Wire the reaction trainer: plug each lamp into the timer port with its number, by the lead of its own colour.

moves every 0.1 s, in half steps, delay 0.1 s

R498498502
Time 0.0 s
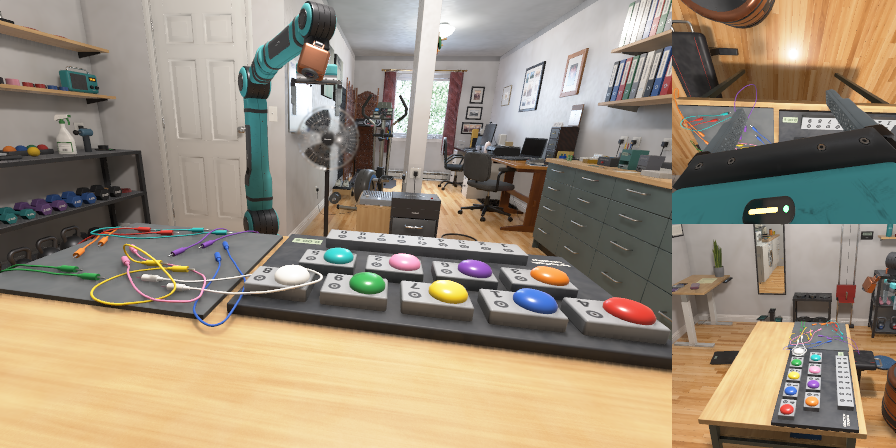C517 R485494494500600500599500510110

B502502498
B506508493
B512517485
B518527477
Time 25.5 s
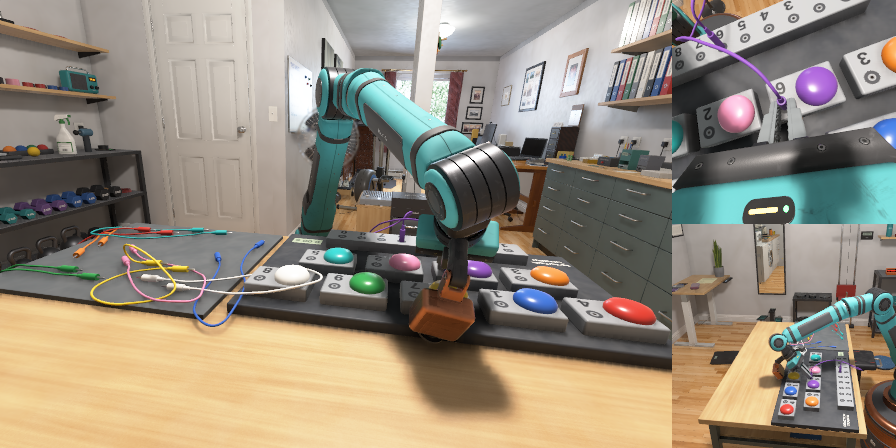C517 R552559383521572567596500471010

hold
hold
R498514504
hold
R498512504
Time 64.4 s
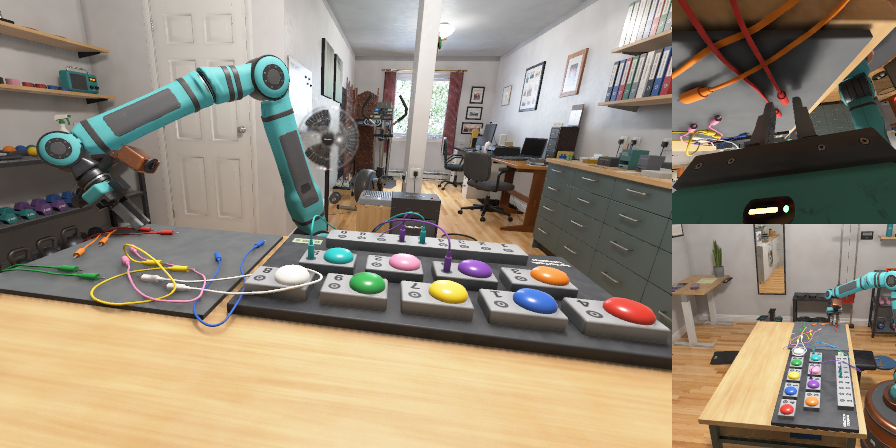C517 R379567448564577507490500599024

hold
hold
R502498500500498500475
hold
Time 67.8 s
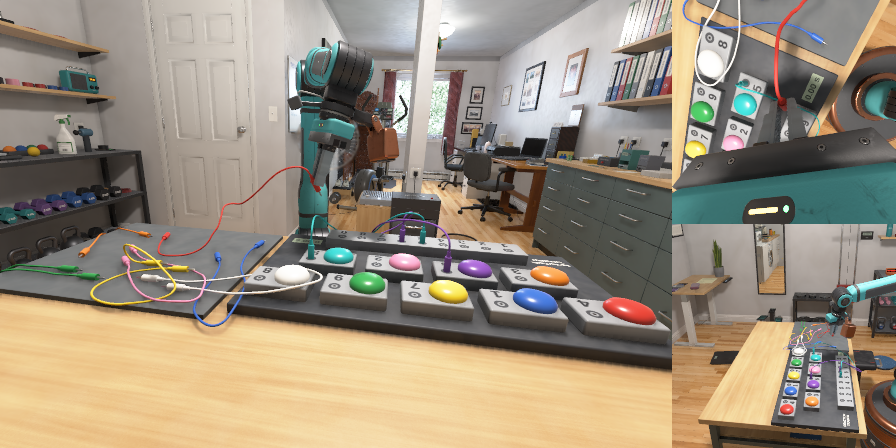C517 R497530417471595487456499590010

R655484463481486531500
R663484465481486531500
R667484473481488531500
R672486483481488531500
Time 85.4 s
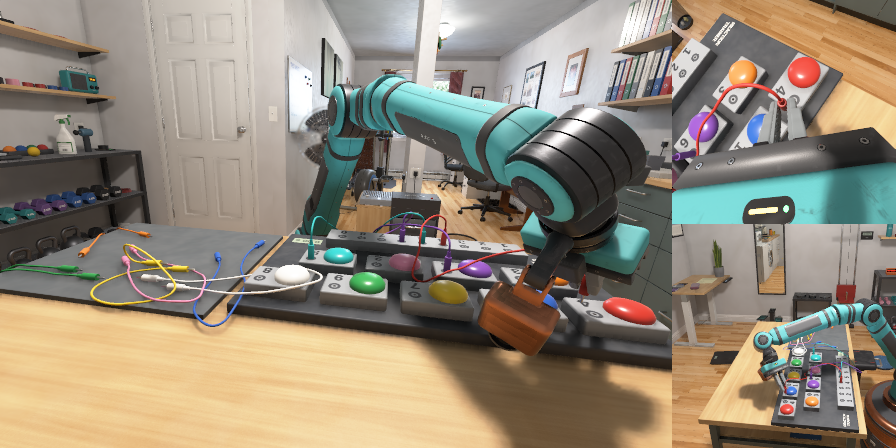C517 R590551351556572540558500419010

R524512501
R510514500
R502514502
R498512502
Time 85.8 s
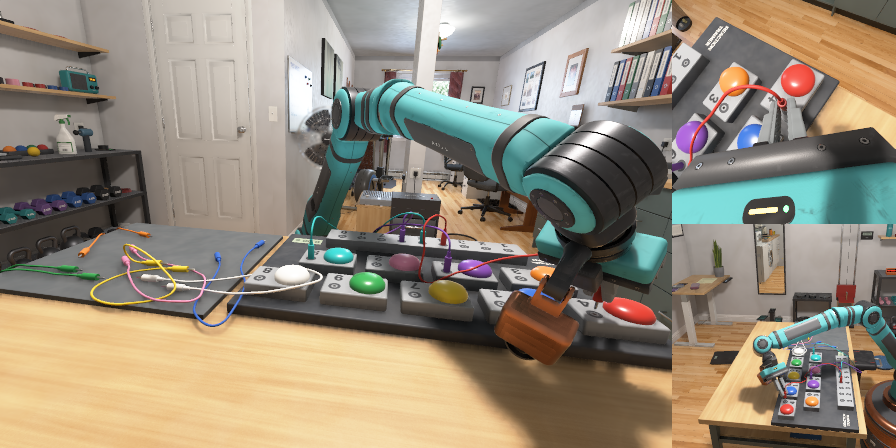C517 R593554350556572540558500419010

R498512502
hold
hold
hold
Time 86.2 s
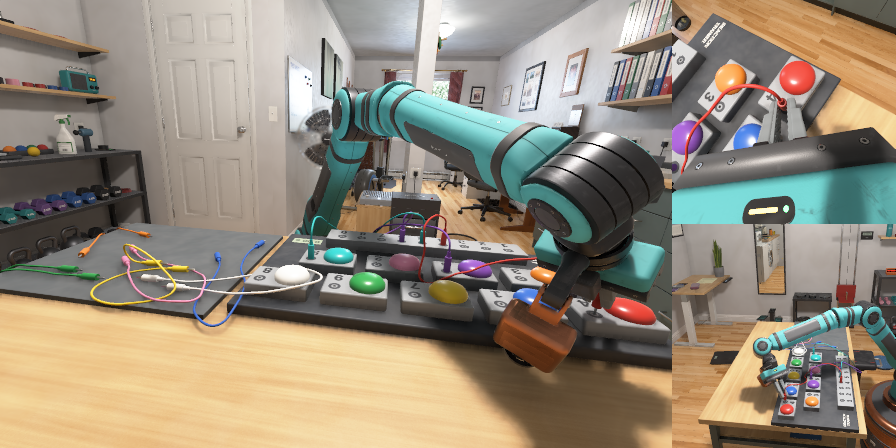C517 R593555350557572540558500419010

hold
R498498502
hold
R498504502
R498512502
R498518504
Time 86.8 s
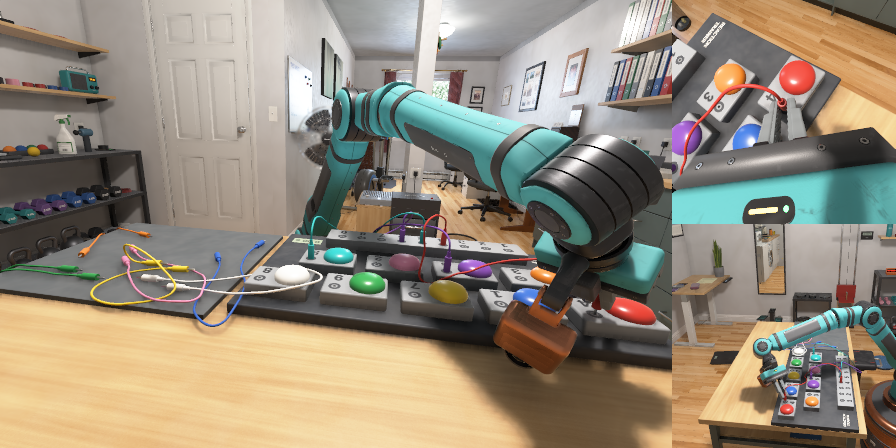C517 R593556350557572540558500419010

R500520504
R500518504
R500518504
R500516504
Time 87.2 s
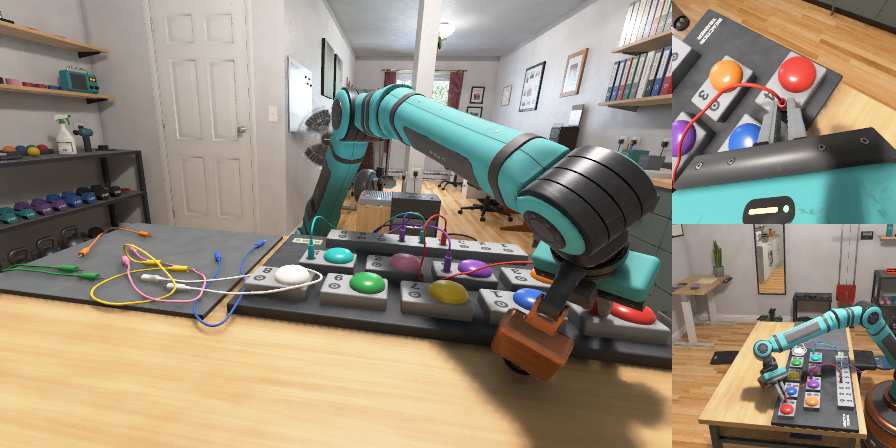C517 R593558350557572540558499418010

hold
hold
R498504502
R498496502
R498494502
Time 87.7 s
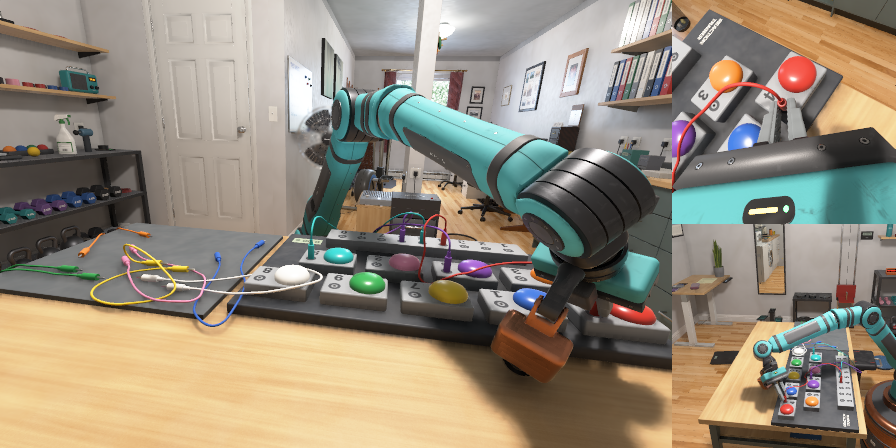C517 R593558350557571540558500418010

hold
hold
R498496502500500500514
R496494502
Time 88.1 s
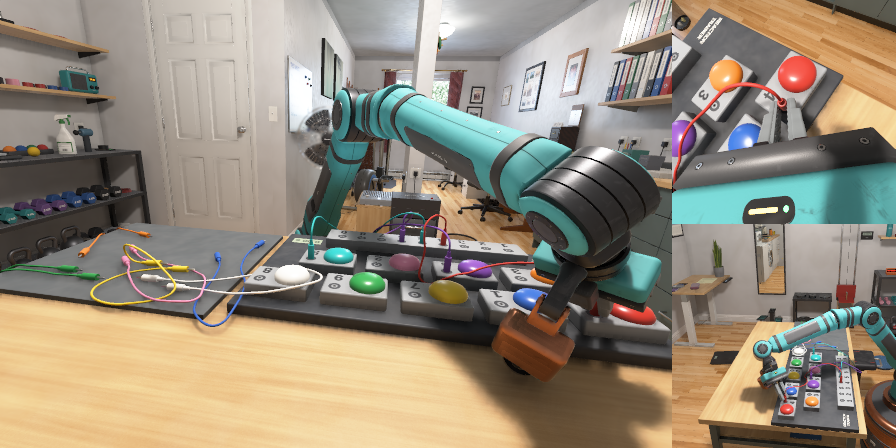C517 R594558350557572540558500419010

R490488496
R486474492
R478444487
R474414487
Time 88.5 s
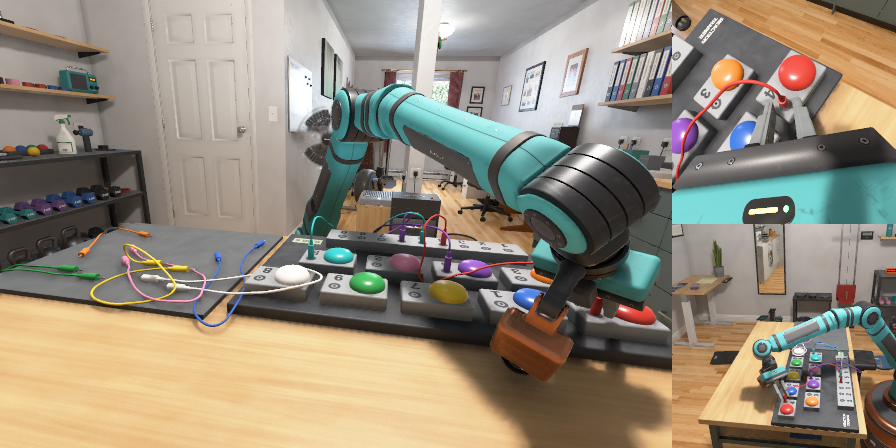C517 R592556349557572541558500419024

R470378495496496502500
R462362509494490506500
R429376532490482510500
R388410551488476514500
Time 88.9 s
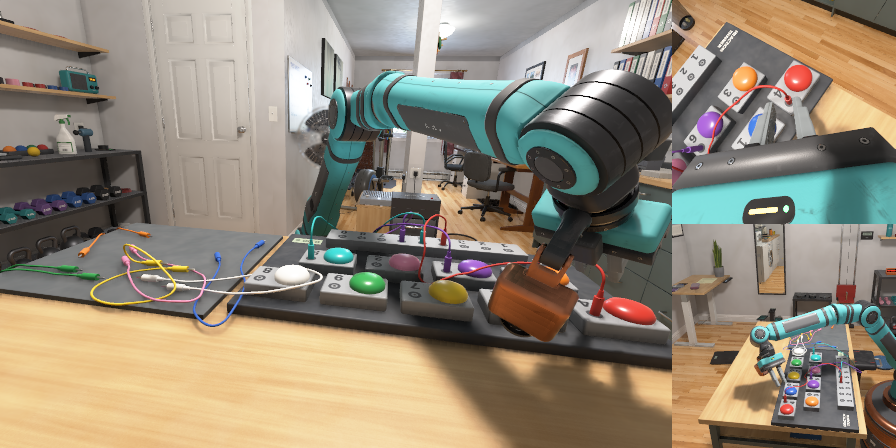C517 R587537349554574541560500420024

R354452567486470516500
R340478575484468516500
R338494577481462519500
R336500577477460519500
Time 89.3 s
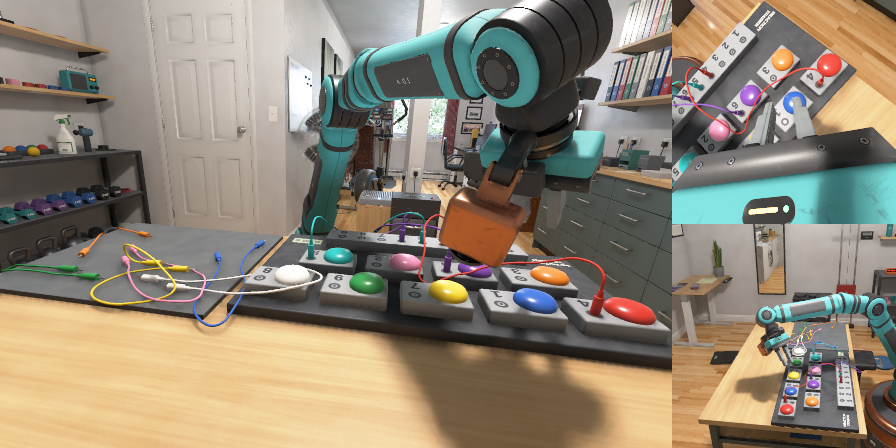C517 R563529359540581542573499431024

R336500575473456521500
R336500575471454521500
R338502575469452519500
R340502573467452517500
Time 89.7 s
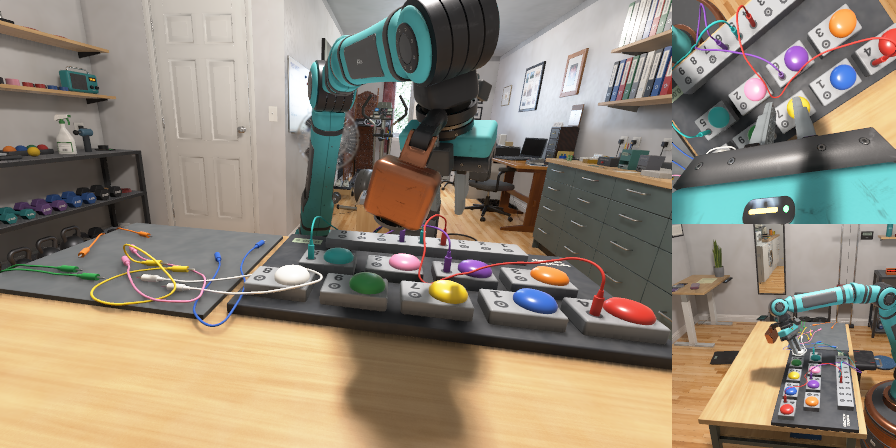C517 R536529371521591536587499452024

R340502573464450515500
R344500571462450513500
R344500571462448509500
R346500571460448507500
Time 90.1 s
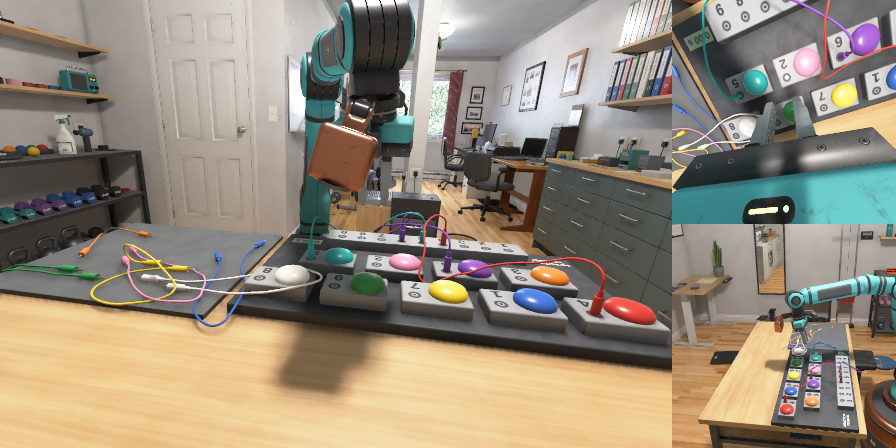C517 R510529383506598520598499478024

R348502571460448503500
R350502569460448501500
R352502569460450499500
R352502567460450497500
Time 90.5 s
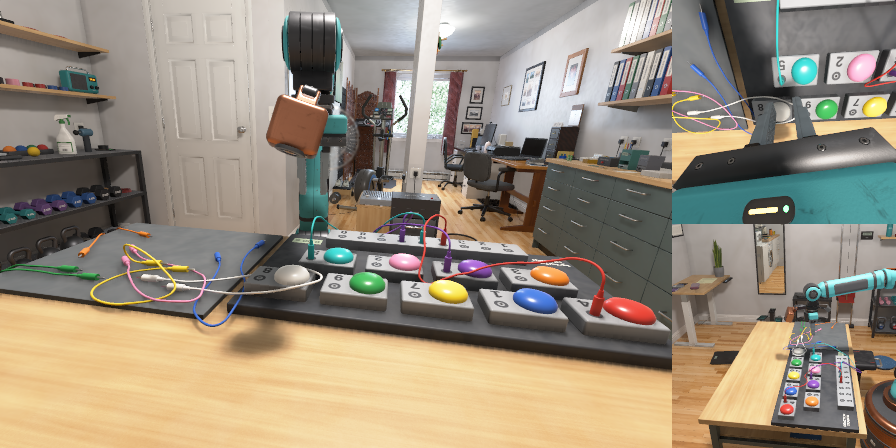C517 R485530394502600499600498509024

R352500569462450493500
R354500567464452489500
R358500566466454487500
R364500562468456487500
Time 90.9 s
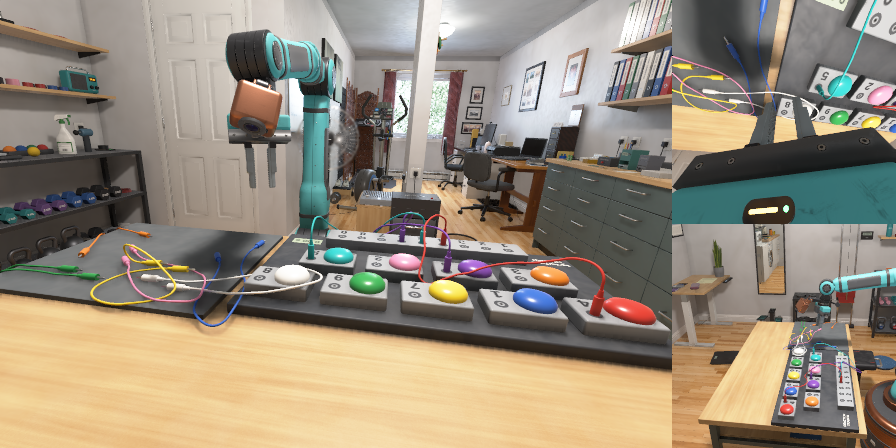C517 R460530405510597478593499537024

R368500562472458487500
R372500560474460485500
R372502560476462485500
R370500560477462483500
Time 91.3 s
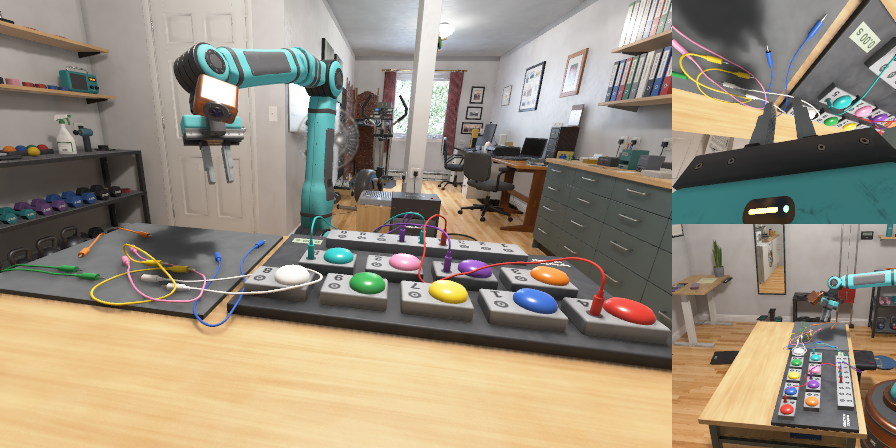C517 R438530416525591466581499559024

R366500560479462483500
R358500562481462481500
R354504567483464481500
R352514569485466478500
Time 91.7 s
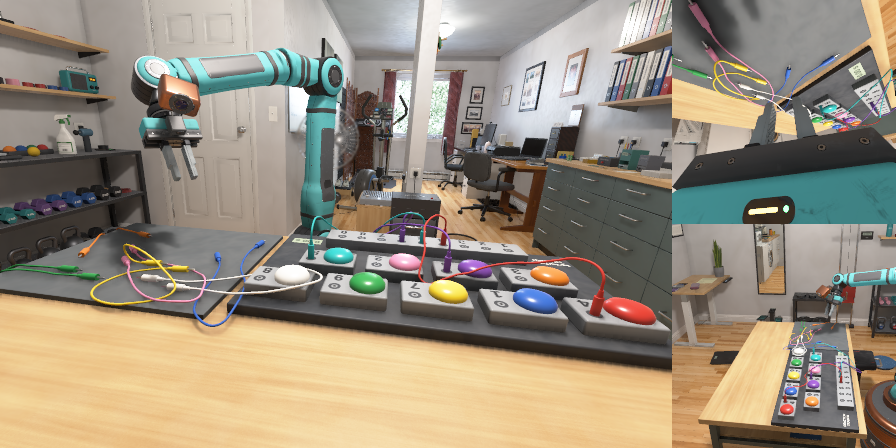C517 R415530426543582462566500575024

R358534566487468480500
R374566560489470480500
R399592547492474484500
R433606532496480486500
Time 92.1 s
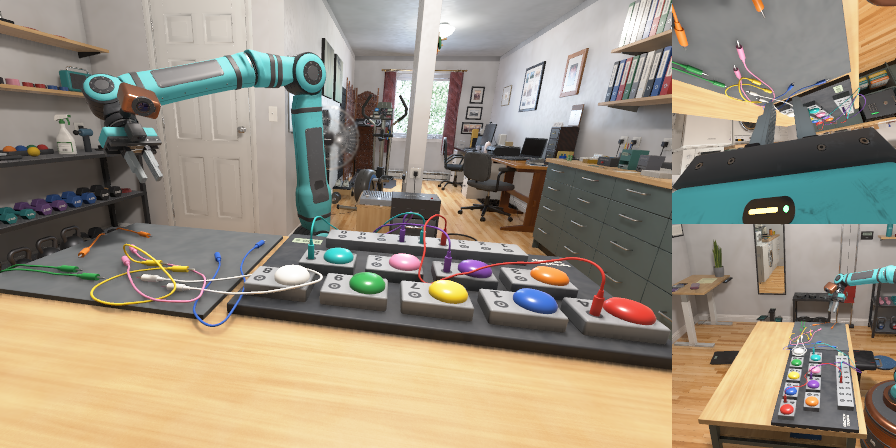C517 R391537437558573465551501586024

R463598519498486492500
R484574510500492496500
R494546506
hold
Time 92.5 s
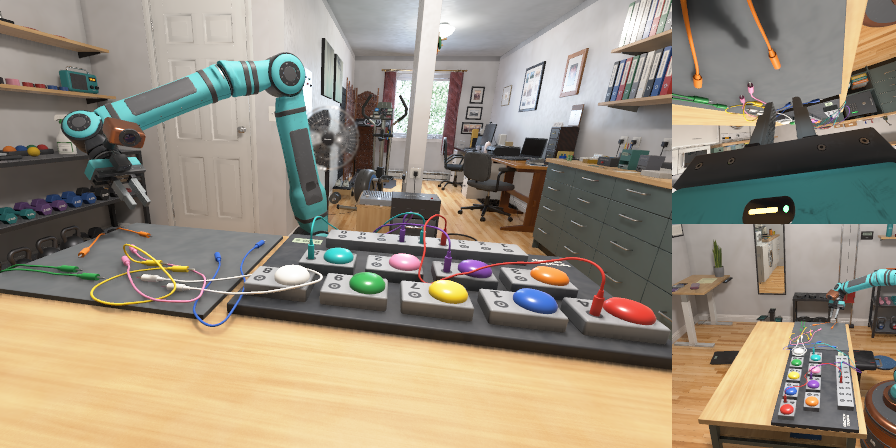C517 R384553440565569468544500590024

hold
R502500500
hold
hold
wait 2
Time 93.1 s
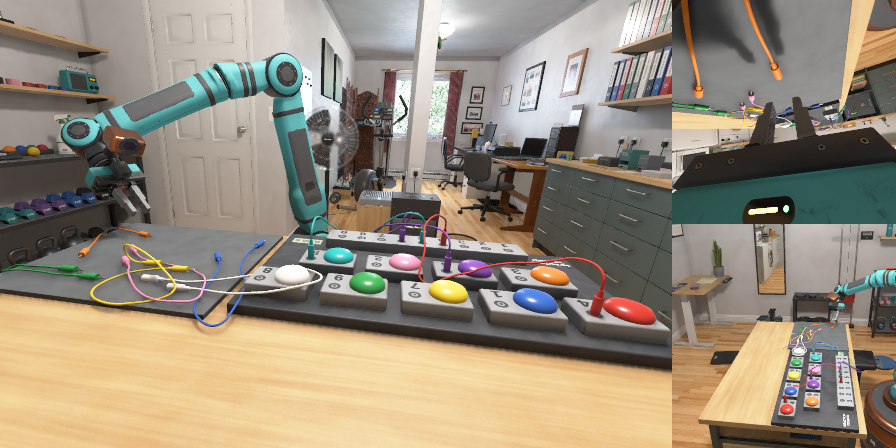C517 R383555440565570468544500590024

R504498500
hold
R504498498
hold
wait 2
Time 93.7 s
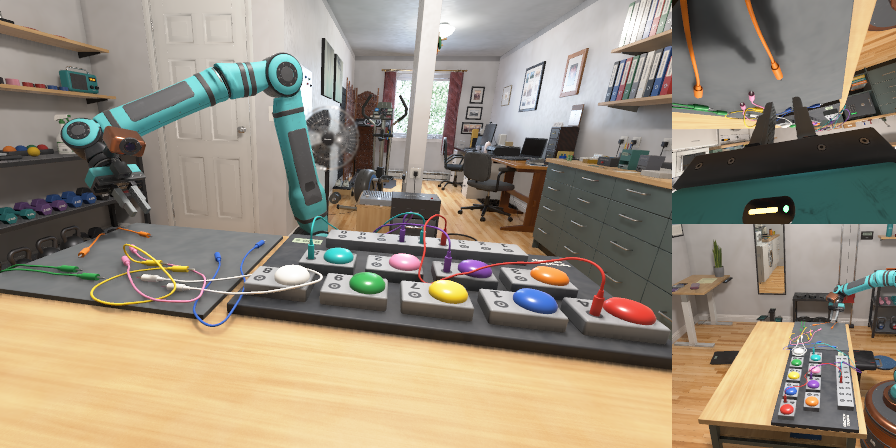C517 R384555440565570468544500590024

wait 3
R504510500500498500500
R506526498
R508550498500496500500
R508564498500496500500
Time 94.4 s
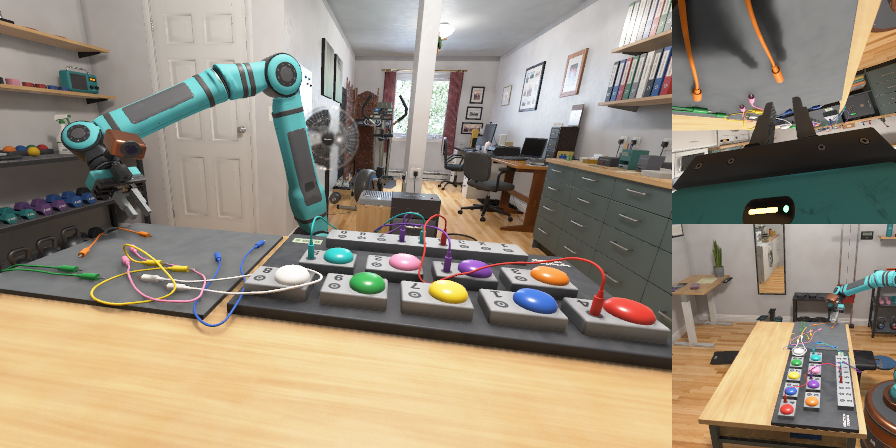C517 R384559439565570469543500590024

R506560498
R504546500
R502524502
hold
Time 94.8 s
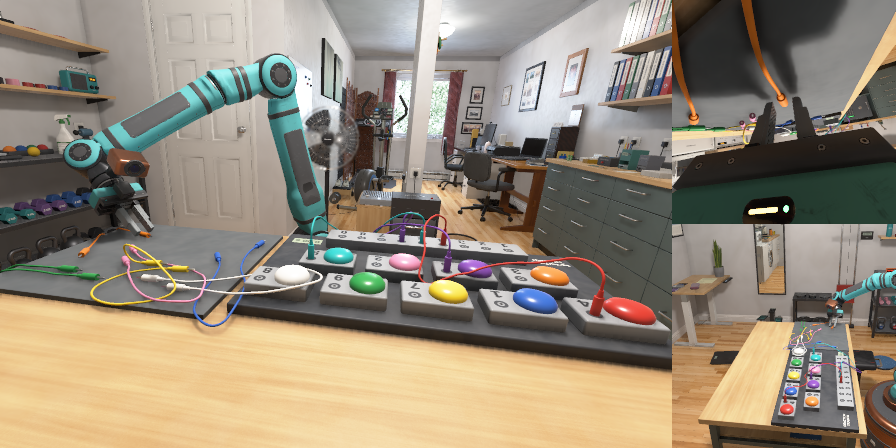C517 R385568439566569470542500591024

hold
R502498500
R502498500500500500475
hold
hold
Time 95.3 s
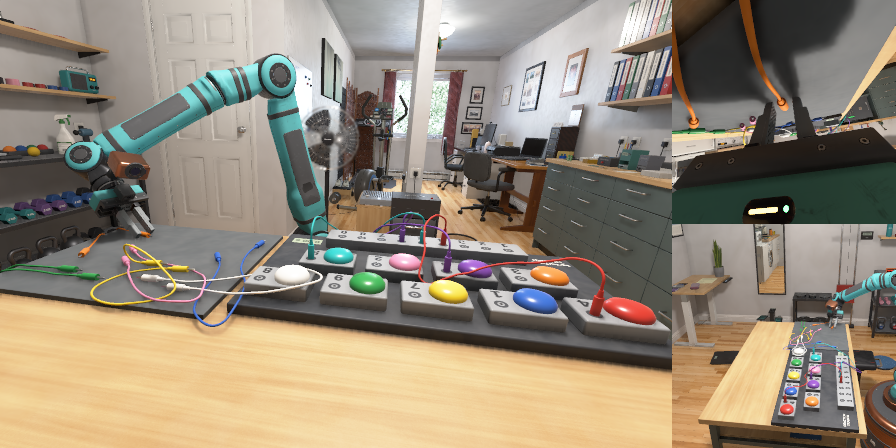C517 R385568439566569470542500591011

hold
hold
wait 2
R506484500
R510468500
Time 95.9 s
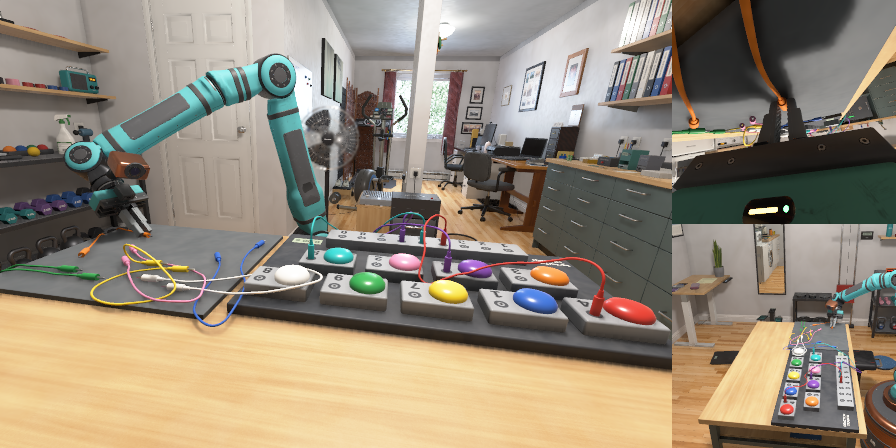C517 R385568439566569470542499591010

R520438497500496504500
R532412495502494508500
R558388488504490514500
R584380483507488518500
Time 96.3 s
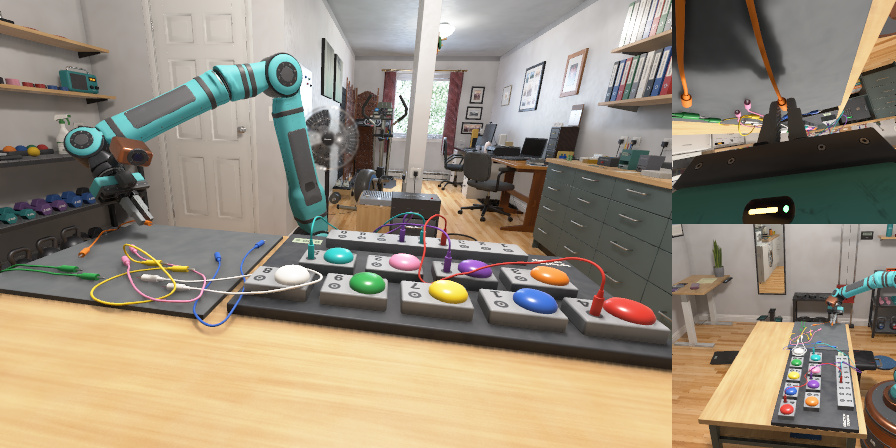C517 R389556438564572473539500592010

R613392479509484522500
R635414474509482526500
R651444469509480528500
R659462467507478530500
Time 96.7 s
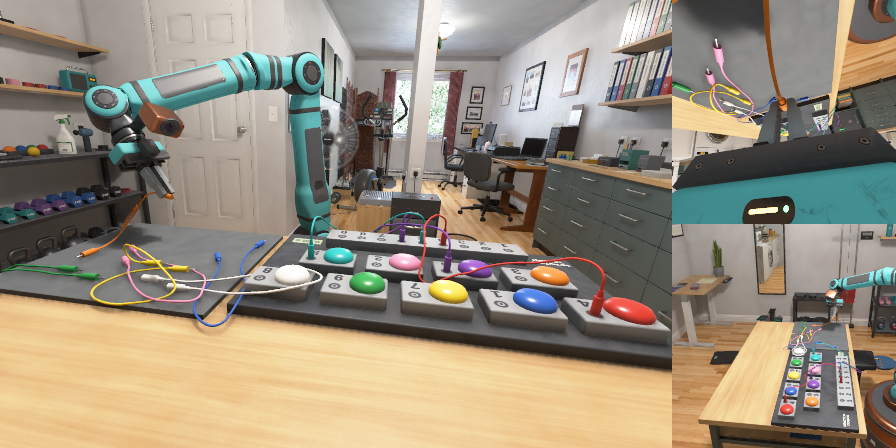C517 R410540434554582483530500595010

R661476469507476532500
R661480469507476534500
R655480469505476536500
R651482469505476534500
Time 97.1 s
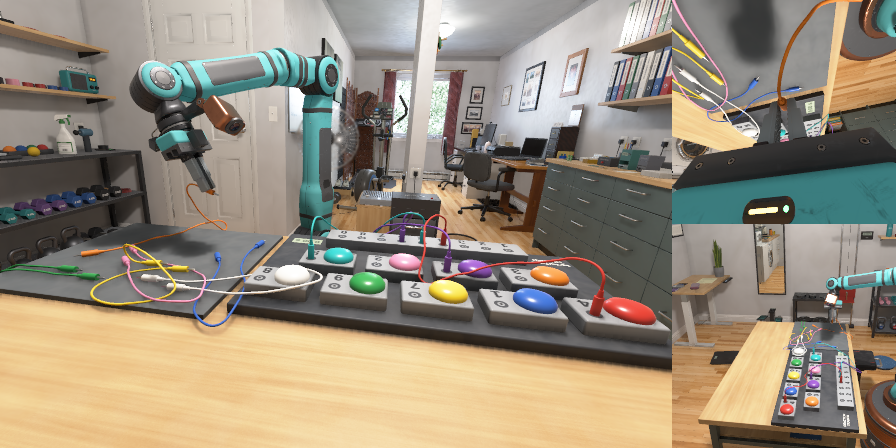C517 R436537428538592494517500599010

R643482470503474534500
R639484472501474534500
R637484472499474534500
R635484474499476534500
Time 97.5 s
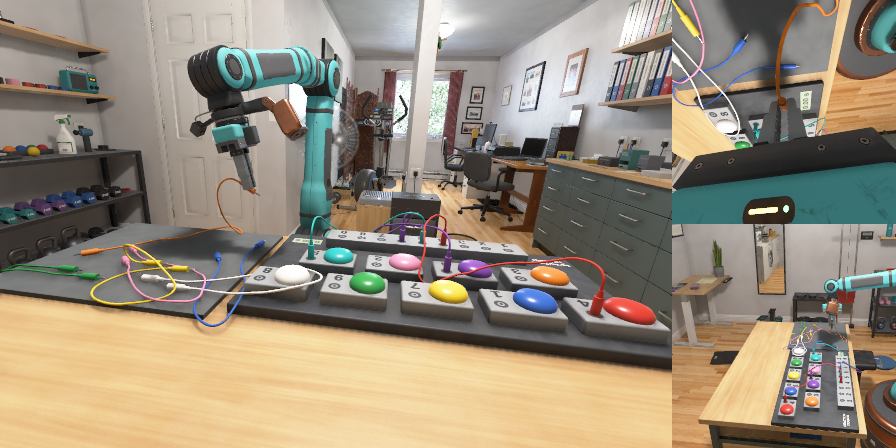C517 R460534423519598500502500600010

R633484474499476534500
R633484472497476534500
R635484472495476534500
R639484470493474536500
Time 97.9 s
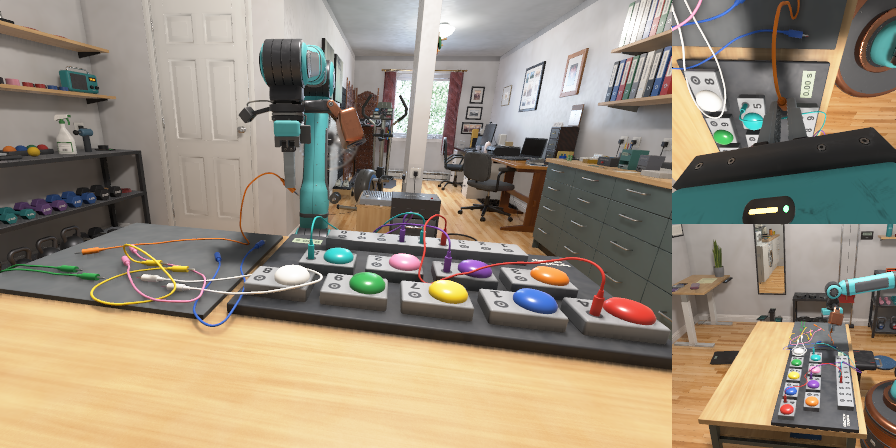C517 R483531418498600500488500599010

R641484470493474536500
R647484469491474536500
R653482469489474536500
R659482469489472536500
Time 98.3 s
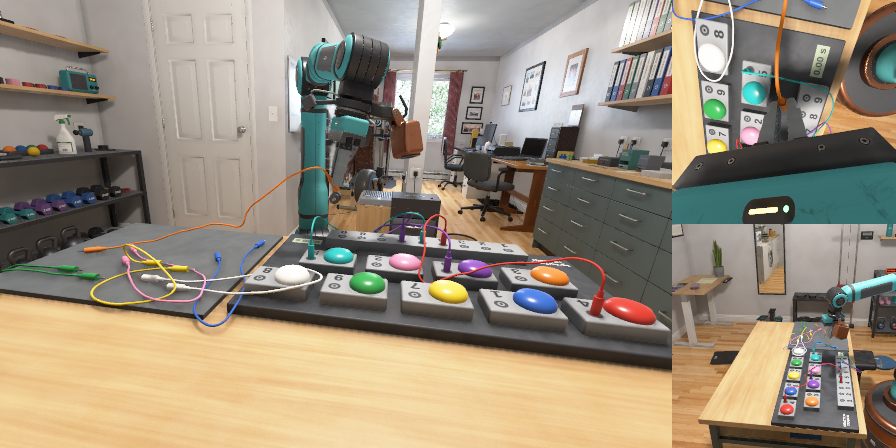C517 R507529413476597493473500596010

R661482467487472536500
R663484469487474534500
R663486469485474532500
R665488475485476530500
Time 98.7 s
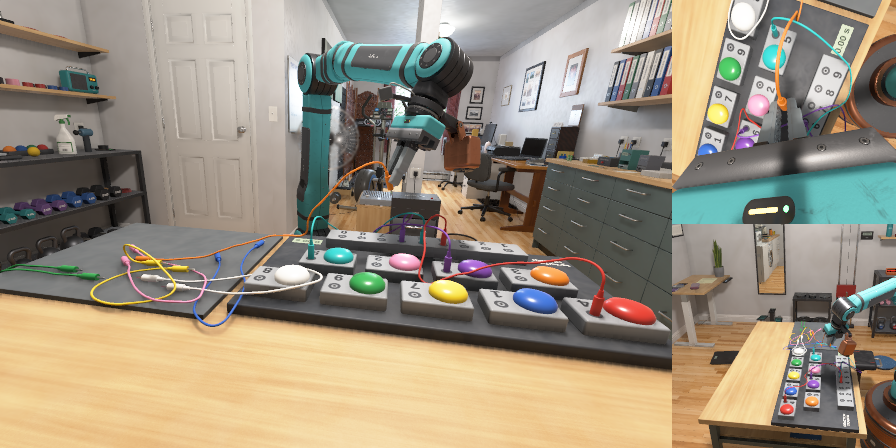C517 R535526407458589481459500591010

R666492483483478529500
R664496503485480526500
R661502529485480524500
R644528548487482520500
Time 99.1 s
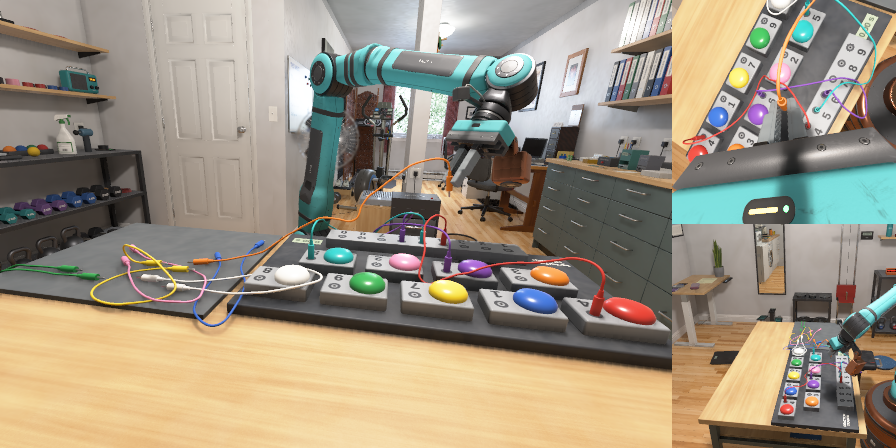C517 R563526406447579468448500585010

R620566552488486516500
R585598543492490510500
R555610530
R529596519
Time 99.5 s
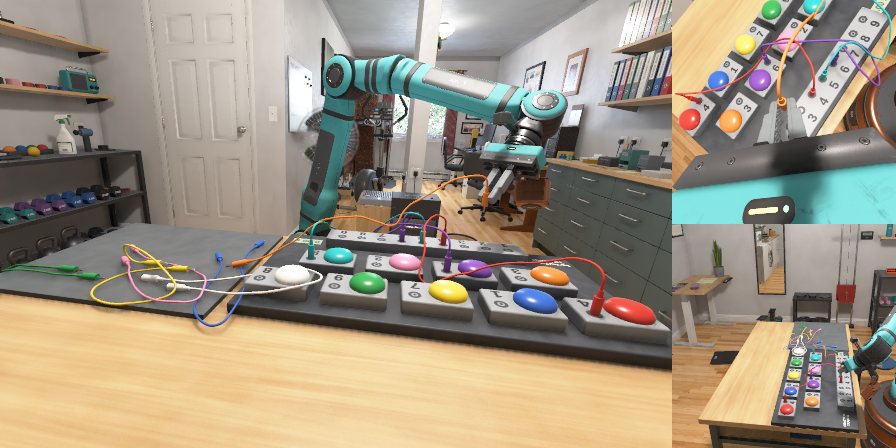C517 R580539413444572460442500581010

R512570512
R506540506
hold
hold
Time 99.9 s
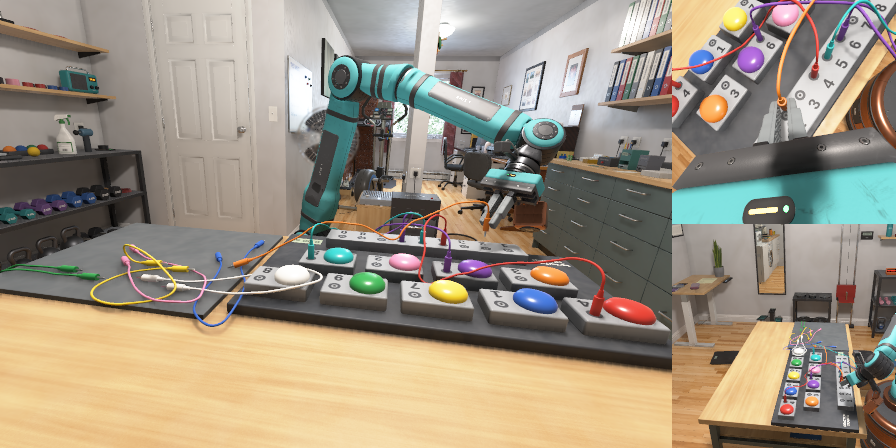C517 R582549414444572460442500581010

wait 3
R498496502
R496496504
hold
hold
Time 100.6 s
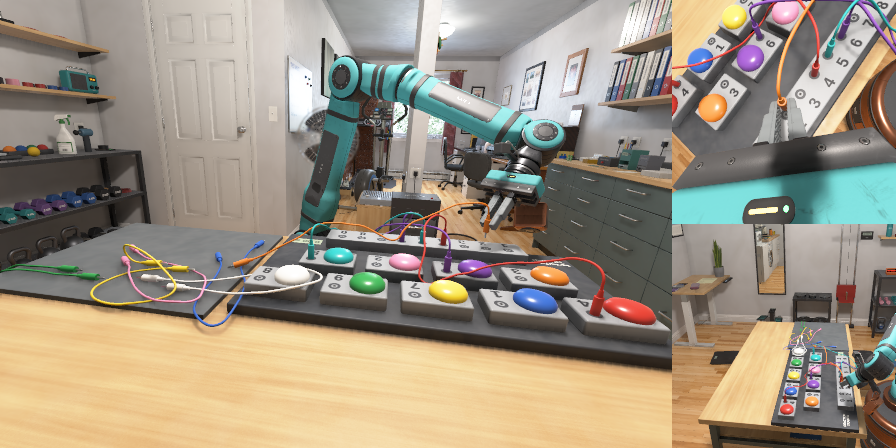C517 R582549415444573460442500581010

R498498502
hold
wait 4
R484500504498500502500
R470506507
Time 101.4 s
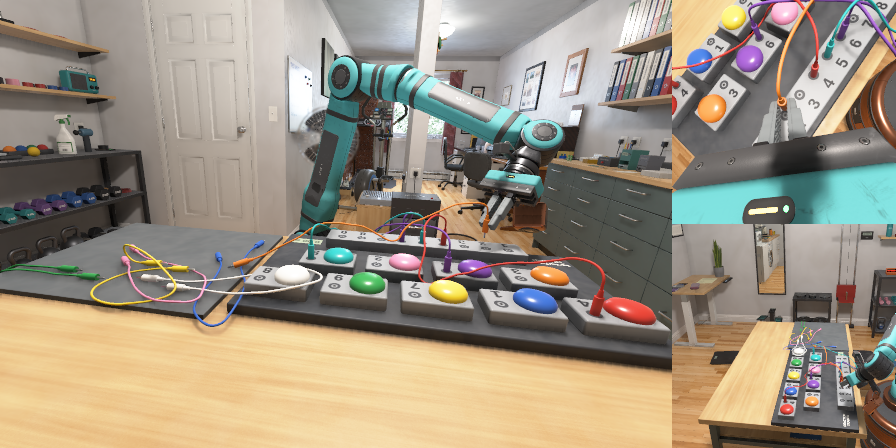C517 R581549415444572460442500581010

R454510509498500502500
R450514512498500502500
R460516509
R474518507
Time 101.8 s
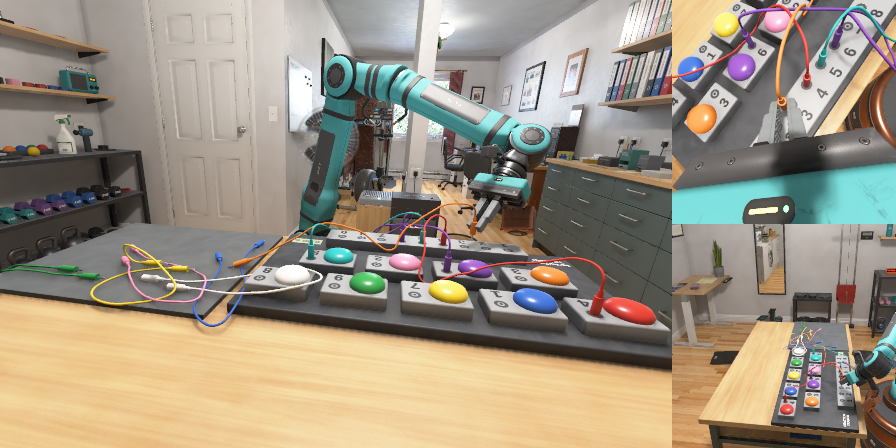C517 R574552416443571459442500581010

R490518504
R496516502
R498514502
R498512502
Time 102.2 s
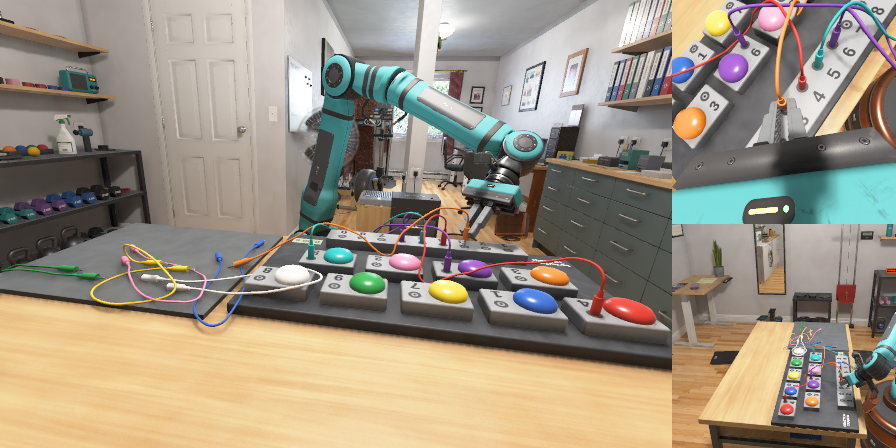C517 R573555416443571459442500581010

hold
hold
R500500502
hold
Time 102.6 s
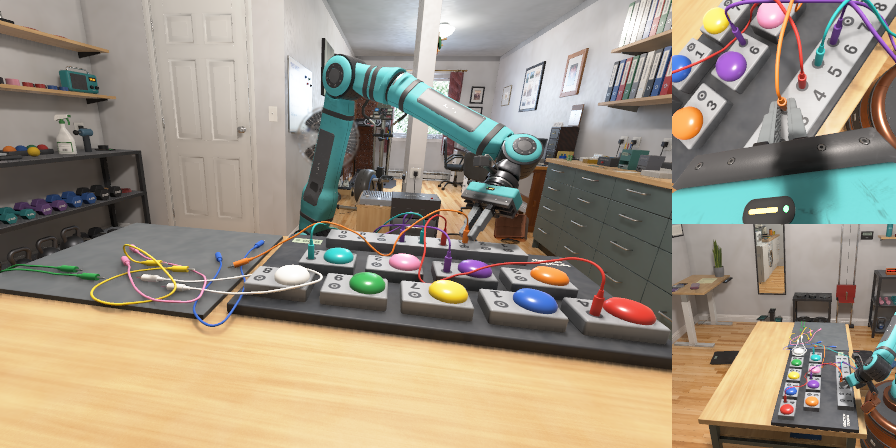C517 R572556416443571459442500581010

hold
hold
hold
R498506502
R498512502
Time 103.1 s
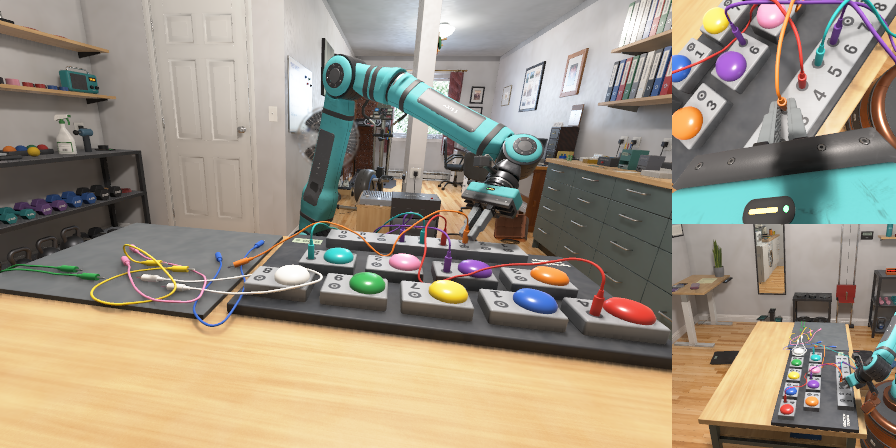C517 R572556416443571459442500581010

R498520502
R498522502
R498522500
R496522500
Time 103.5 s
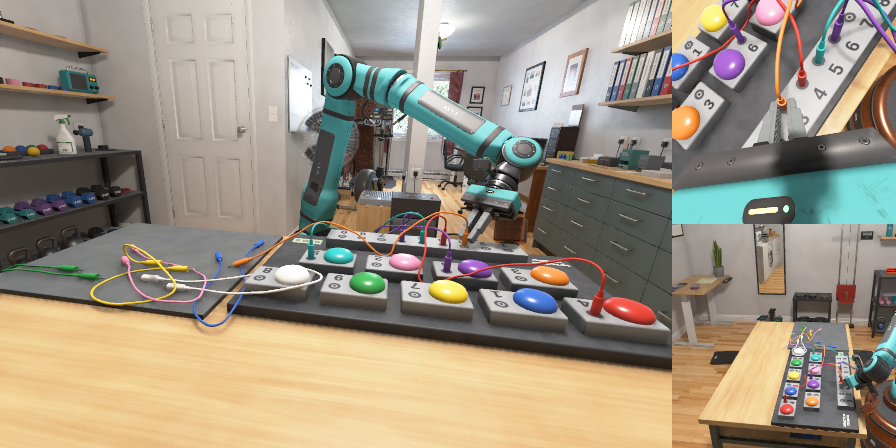C517 R572558416443571458442500581010

hold
hold
hold
hold
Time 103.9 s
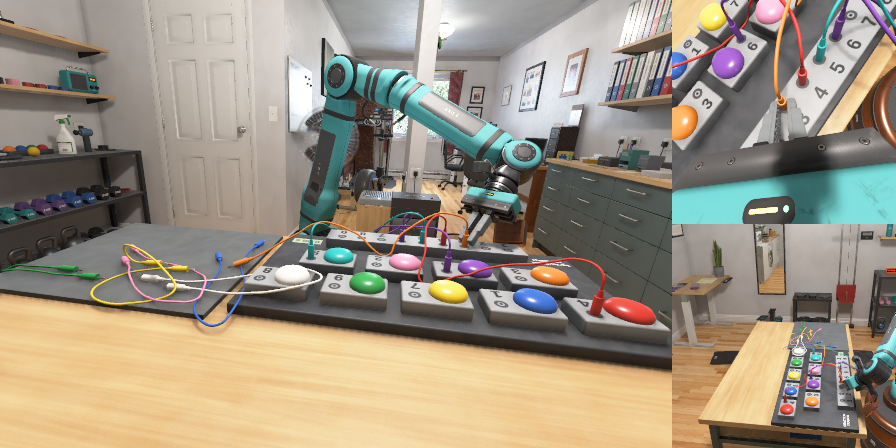C517 R572559416442570458442500581010

R498506502
R498496502
R498494502
hold
hold
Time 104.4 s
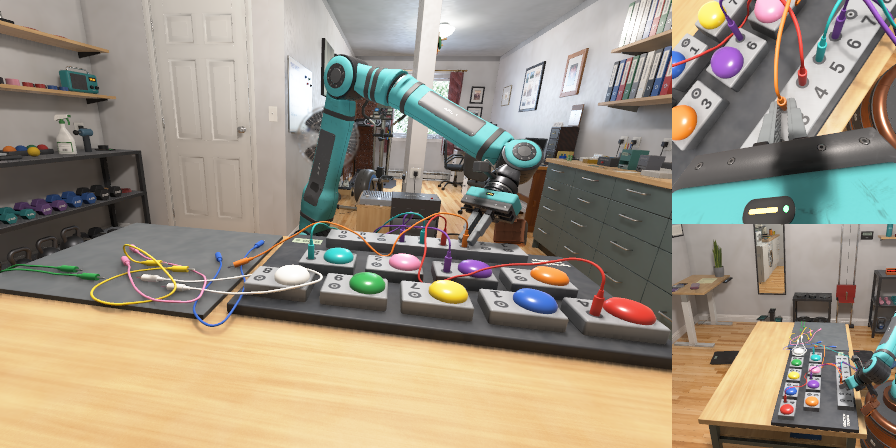C517 R572559416443571459442500581010

R498496502500500500514
R500496502
R506488508
R514476514
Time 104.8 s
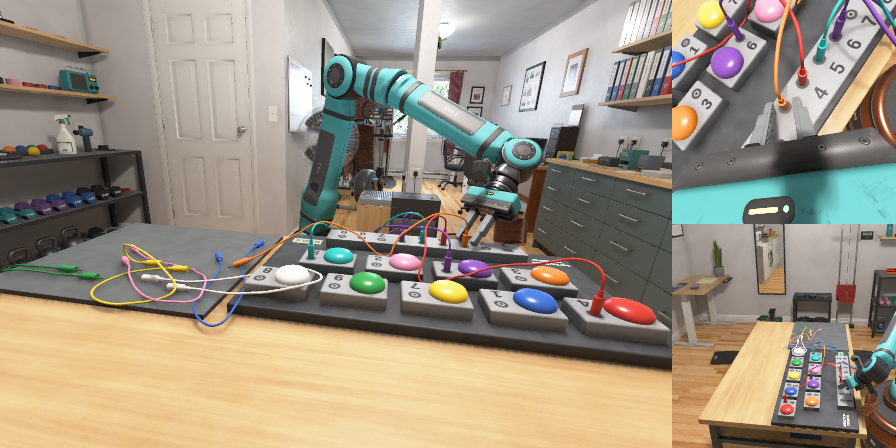C517 R573558416443571459442500581024

R521446519
R521414519500502500500
R504382514502514494500
R478368505506530488500
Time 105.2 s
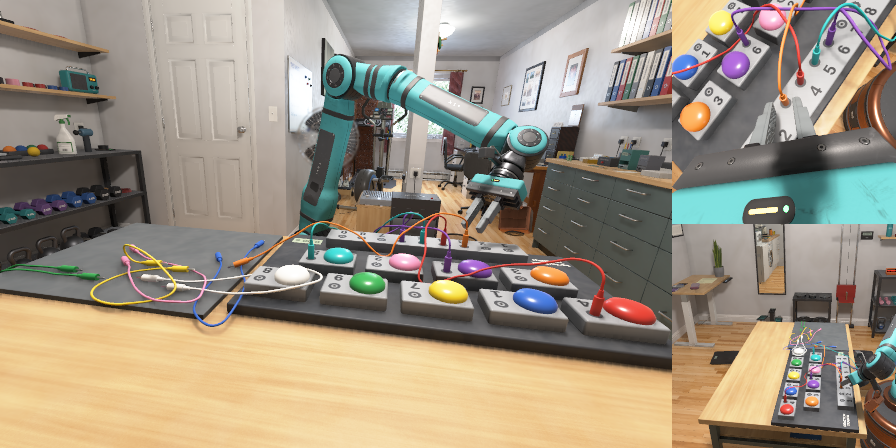C517 R576547419443572460443500582024

R436386494511550478500
R402418487513566470500
R381456484511578464500
R375478484507584460500
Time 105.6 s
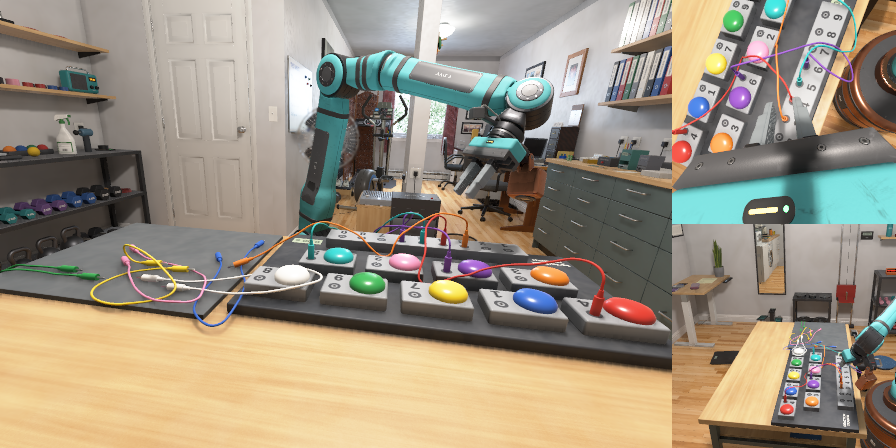C517 R563531417446583485474501596024

R380490486503588458500
R386494486499590456500
R390496487491592456500
R394498487485592458500
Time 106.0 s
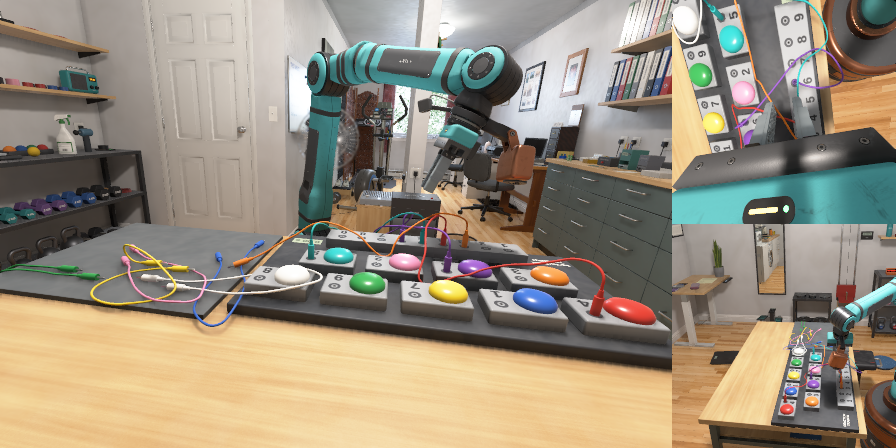C517 R543530414468594508526500597024

R396498487479592461500
R397498485473594461500
R397496485467594465500
R398496487461596469500
